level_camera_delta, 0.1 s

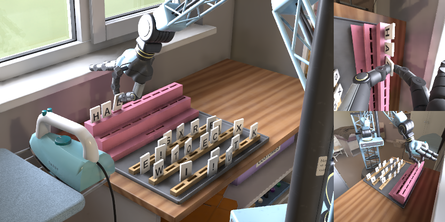R -134 653 1443, -41 88 25, -65 -47 59, 1, tips 0 -8 175, 30 127 155, 0 17 179, -30 127 155. Camera 823, 1 44 90, 100 -2 0

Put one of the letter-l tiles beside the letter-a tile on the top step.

R501505501500500500499t500512494i500501499m500486495r500501499
